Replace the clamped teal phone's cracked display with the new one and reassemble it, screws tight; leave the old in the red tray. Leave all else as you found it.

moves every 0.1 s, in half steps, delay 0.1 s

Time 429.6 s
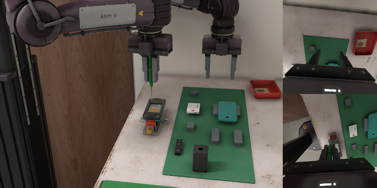C525 R503599484500600500593500463013e444541430 L556610509500600500598500480062e478539539

R498506500
R498504498
hold
hold
hold
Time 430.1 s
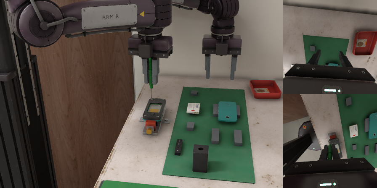C525 R503600484500600500593500463013e445540428 L556610509500600500598500480062e478539539

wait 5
R498502500
hold
R498502498
hold
hold
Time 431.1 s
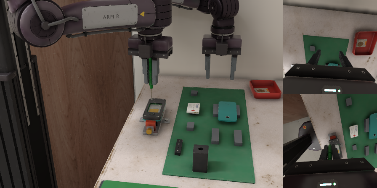C525 R503601484500600500593500463013e446540428 L556610509500600500598500480062e478539539

R498498496
hold
hold
R498500500
hold
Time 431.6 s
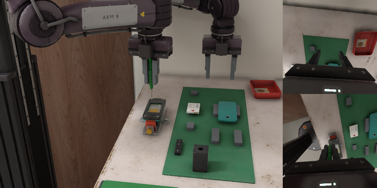C525 R503601484500600500593500463013e446540428 L556610509500600500598500480062e478539539

R498500498
hold
hold
R498500498
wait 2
R498500498
hold
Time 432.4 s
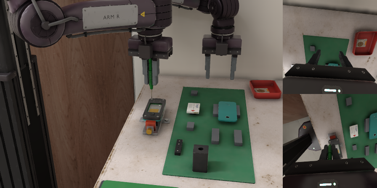C525 R503601484500600500593500463013e446540428 L556610509500600500598500480062e478539539

hold
R498500498500508500500
R498500498500550500500
R496502498500594500500
R496502498500614500500
R496502498500618500500
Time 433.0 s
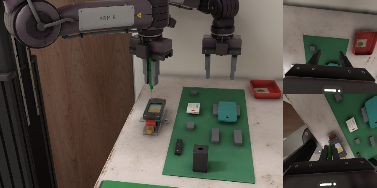C525 R503601484500600500565500424013e442541426 L556610509500600500598500480062e478539539

R496504498500618500500
R496504498500618500500
R496504498500618502500
R496504498500618502500
R496504498500618500500
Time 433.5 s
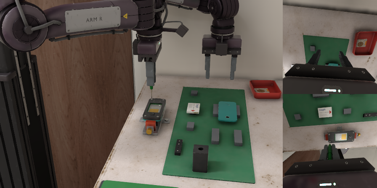C525 R503601484500600501460500408013e437541424 L556610509500600500598500480062e478539539

R496504498500618500500
R496504498500618500500
R498504498500618502500
R498504498500618502500
R496504498498620500500
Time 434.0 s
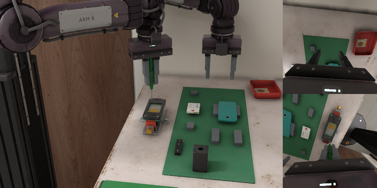C525 R503601484500600501400500496013e435541423 L556610509500600500598500480062e478539539

R496504498498618500500
R496504498500618500500
R496504498500618500500e508498518
R496504498500618500500
R498504498500618502500
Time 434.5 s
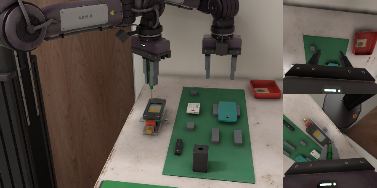C525 R503601484501600500454500589013e438541425 L556610509500600500598500480062e478538539

R498504498500618502500
R496504498500620500500
R496504498500620500500
R496504498500618500500
R496504498500618500500e506498522
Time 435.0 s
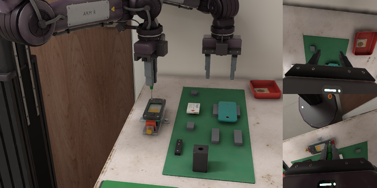C525 R503601484500600500560500580013e441540432 L556610509500600500598500480062e478538539

R496504498500618500500e500500508
R496504496500618502500e498500506
R496504496500618502500e496498506
R496504498500620500500e496500502
R496504498498620500500e498500504
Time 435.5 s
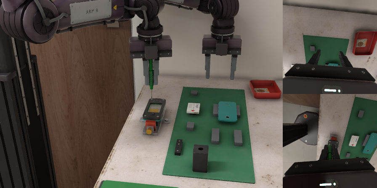C525 R503601484500600500598500480013e441540432 L556610509500600500598500480062e478538539

R496504498500618502500e500500504
R496504498500618502500e498500506
R496504498498606500500e500500506
R496500498500552500500
R498496498500486500500
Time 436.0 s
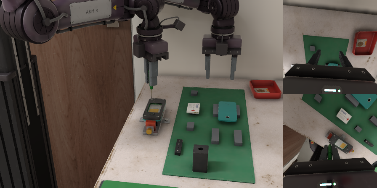C525 R503601484500600500534500406013e441540433 L556610509500600500598500480062e478538539

R498496498500430500500
R500496498500398500500
R498498500500386500500
R498498500500382500500
R498498500502382500500
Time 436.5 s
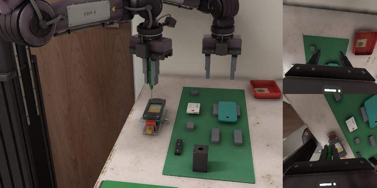C525 R503601484500600499591500459013e439541427 L556610509500600500598500480062e478538539

R498498498502384500500
R498498500500384500500
R498498498500382500500
R498498498502382500500
R498498500502384500500
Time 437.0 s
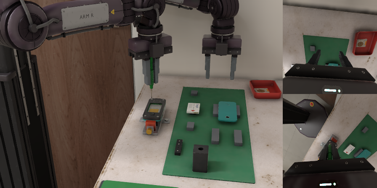C525 R503601484500600500576500565013e436541423 L556610509500600500598500480062e478538539

R498500500500384500500
R498500498500384500500
R498500498500384500500
R498498498500382500500
R498498500500382500500
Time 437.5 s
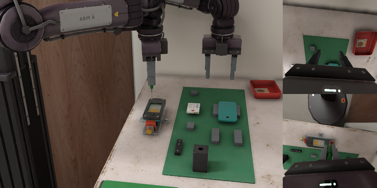C525 R503601484500600500475500597013e436541423 L556610509500600500598500480062e478538539

R498498500500384500500
R498500500500384500500
R498500500500382500500
R498498498500382500500
R498498498500384500500
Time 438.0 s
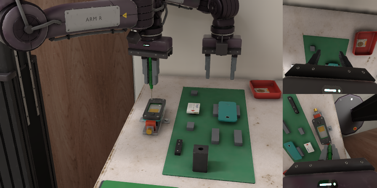C525 R503601484500600500402500519013e439541425 L556610509500600500598500480062e478538539

R498498500500384502500
R498498500500382502500
R498498498500382500500
R498500498502384500500e520498504
R498500498502384500500e510500502
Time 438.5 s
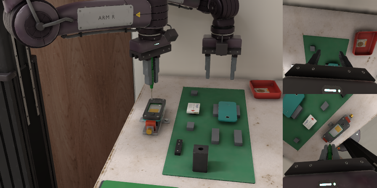C525 R503601484500600500440500420013e445540428 L556610509500600500598500480062e478538539

R496498498500382500500e502500502
R496498498500382500500e502500502
R496498500500382500500e502500500
R498498500500382498500e504502500
R498500498502386500500e504502500
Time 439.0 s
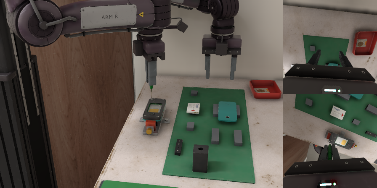C525 R503601484500600500546500411013e445540428 L556610509500600500598500480062e478538539

R498502498502400500500e506500498
R498504498500420500500
R498502498500454500500
R498500498500486500500
hold
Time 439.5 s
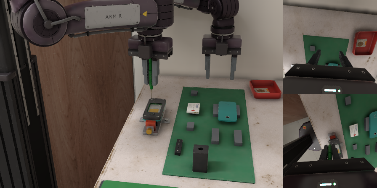C525 R503601484500600500593500463013e447540428 L556610509500600500598500480062e478539539

hold
hold
R498502498500550500500
R498502500500600500500
R496502498500618500500
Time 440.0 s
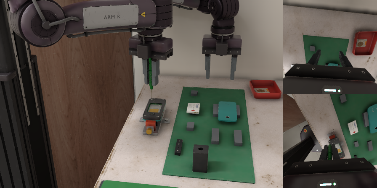C525 R503601484500600500573500432013e444541428 L556610509500600500598500480062e478539539

R496502498500620500500
R496502498500618500500
R496504498500620500500
R496504498500620500500
R496504498500620500500
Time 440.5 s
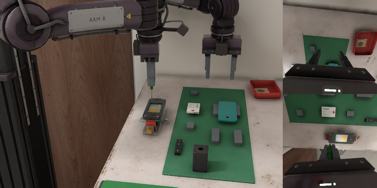C525 R503601484500600500471500404013e438541425 L556610509500600500598500480062e478539539

R496504498500620500500
R498504498500620502500
R498504498500620502500
R496504498500620500500
R496504498500618500500
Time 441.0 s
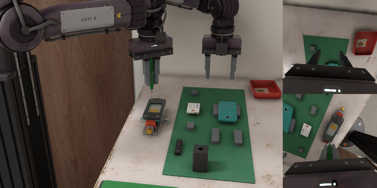C525 R503601484500600500401500486013e436541423 L556610509500600500598500480062e478539539

R496504498500618500500
R496504498500620500500
R496504498500620500500
R496504498500620502500e510498518
R498504498500620502500
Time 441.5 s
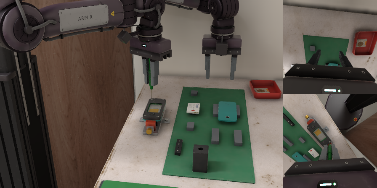C525 R503601484500600500444500583013e437541424 L556610509500600500598500480062e478538539

R496504498500620500500
R496504498500620500500
R496504498500620500500
R496504498500620500500
R496504498500620502500
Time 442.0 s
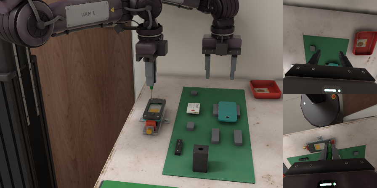C525 R503601484501600500551500586013e440541430 L556610509500600500598500480062e478538539

R496504498500620502500e504496528
R496504498500620500500e498498512
R496504498500620500500e494500508
R496504496500618500500e494500506
R496504498500620500500e496500508
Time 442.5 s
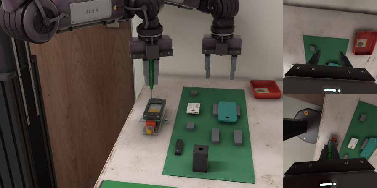C525 R503601484500600500600500492013e441540432 L556610509500600500598500480062e478538539

R496504498500620500500e496502506
R496504498500620500500e498500504
R496504498500620500500e494500506
R496504498500608500500e498498510
R498500498500552502500
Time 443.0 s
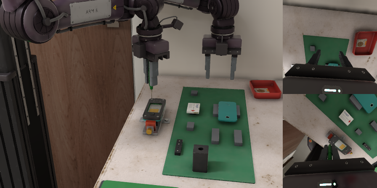C525 R503601484500600500539500408013e441540433 L556610509500600500598500480062e478538539

R498496498500488502500
R498494498500432500500
R498496500502398500500
R498498498502386500500
R496498498502384500500
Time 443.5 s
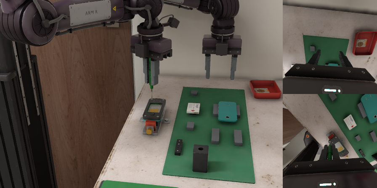C525 R503601484499600500586500449013e440541428 L556610509500600500598500480062e478538539

R498498498500382500500
R500498500500382500500
R498498500502384500500
R498498498502384500500
R496500498502382500500
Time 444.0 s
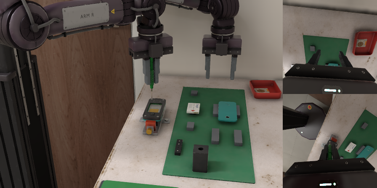C525 R503601484500600500583501555013e437541424 L556610509500600500598500480062e478538539

R498498500502384500500
R498500500500384500500
R498500498500382500500
R498500498500382500500
R498498500502384500500
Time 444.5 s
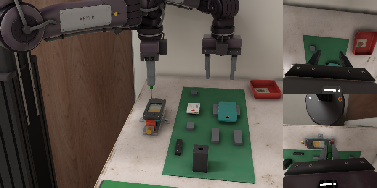C525 R503601484500600500486500599013e436541423 L556610509500600500598500480062e478538539

R498498500502384500500
R498498498500382500500
R498498498500382500500
R498500500500382500500
R498500500500382500500
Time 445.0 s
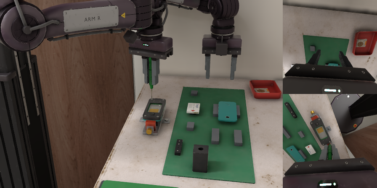C525 R503601484500600500405500530013e438541425 L556610509500600500598500480062e478538539

R498498498500384500500
R498498500502384500500
R498498500502382500500
R498498498500382500500
R498498498500384500500e524498510
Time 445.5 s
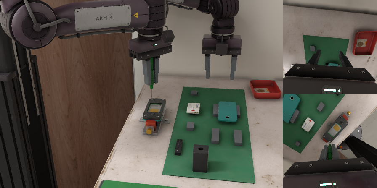C525 R503601484500600500432500427013e444541428 L556610509500600500598500480062e478538539

R496500498500384500500e514498504
R496500498500382500500e506500500
R498498500500382500500e500500500
R498498500502382500500e500500500
R498498500502382500500e502502498
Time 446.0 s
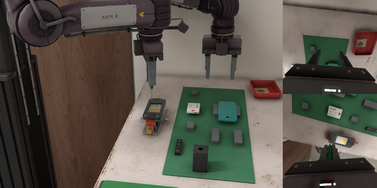C525 R503601484499600500536500407013e445540428 L556610509500600500598500480062e478538539

R498500498500386498500e504502498
R498502498500400498500e508500498
R498504498500420500500
R498502496500454500500e510498498
R498500498500484500500
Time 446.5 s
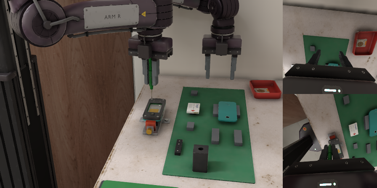C525 R503601484500600500593500462013e447540428 L556610509500600500598500480062e478539539

hold
hold
R498500498502552500500
R496502498500600500500
R496502498500616500500
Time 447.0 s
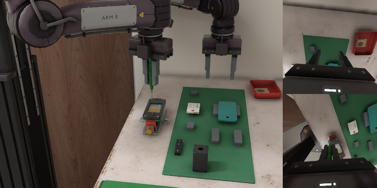C525 R503601484500600500573500432013e443541427 L556610509500600500598500480062e478539539

R496502498500620500500
R496504498500620500500
R496504498500620500500
R496504498500620500500
R496504498500618500500
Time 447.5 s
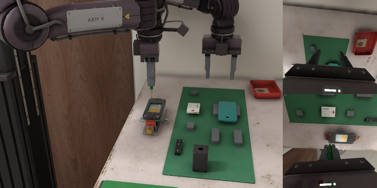C525 R503601484500600500470500405013e438541424 L556610509500600500598500480062e478539539

R496504498500618500500
R496504498500620500500
R496504498500620500500
R496504498500620502500
R496504498500620502500
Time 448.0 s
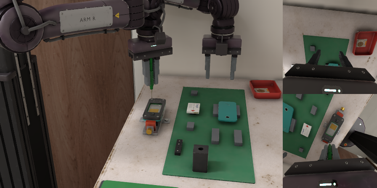C525 R503601484500600500401500486013e436541423 L556610509500600500598500480062e478539539

R496504498500618500500
R496504498500618500500
R496504498500620502500
R496504498500620502500
R496504498500618500500e512498520
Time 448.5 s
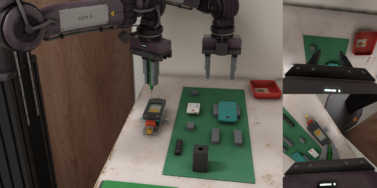C525 R503601484500600500444500583013e436541424 L556610509500600500598500480062e478539539

R496504498500620500500
R496504498500620502500
R496504498500618502500
R496504498500620500500
R496504498500620500500
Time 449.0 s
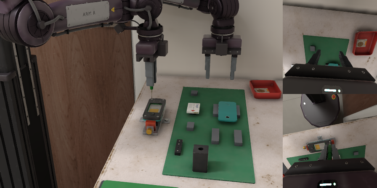C525 R503601484500600500551500586013e440541430 L556610509500600500598500480062e478538539

R496504498500620502500e504496522
R496504498500620502500e500498510
R496504498500618500500e496500506
R496504498500620500500e496500504
R496504498500620500500e496500506
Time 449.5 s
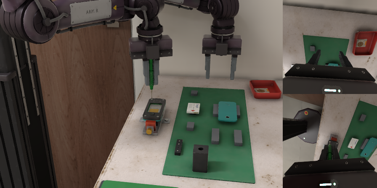C525 R503601484500600500600500491013e441540433 L556610509500600500598500480062e478538539

R496504498500620500500e496500506
R496504498500620500500e496498506
R496504498500620502500e496498506
R496504498500608502500e496500506
R496500498500552500500
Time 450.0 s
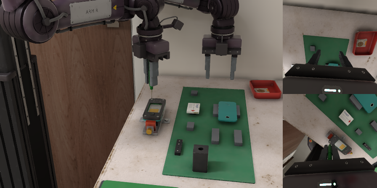C525 R503601484500600500538500408013e441540433 L556610509500600500598500480062e478538539

R498496498500486500500
R498496500500432500500
R498496500500398500500
R498498498500384500500
R498498498502384500500
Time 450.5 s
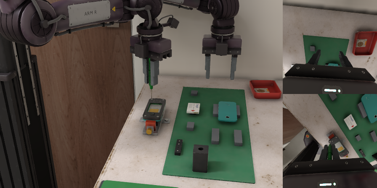C525 R503601484500600499586500449013e440541428 L556610509500600500598500480062e478538539

R498498500502384500500
R498498498502384500500
R498498498500382500500
R498498498500382500500
R498498500502384500500
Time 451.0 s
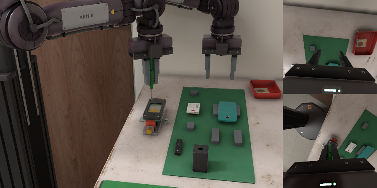C525 R503601484500600499583501555013e437541424 L556610509500600500598500480062e478538539

R498498500502382500500
R498500498500382500500
R498500498500384500500
R498500500500384500500
R498498500502382500500
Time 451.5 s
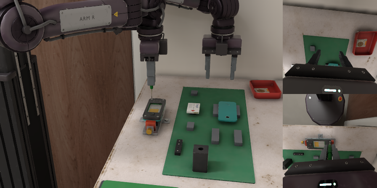C525 R503601484500600500487500599013e436541423 L556610509500600500598500480062e478538539

R498498500502382500500
R496500500500382500500
R498500498500382500500
R498498498500384500500
R498498500500384500500
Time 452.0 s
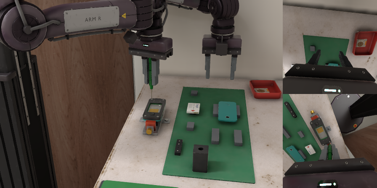C525 R503601484500600500405500530013e438541425 L556610509500600500598500480062e478538539

R498498498500382500500
R498498500500382500500
R498500500500384500500
R498498498500384500500
R498498498502382500500e520498508
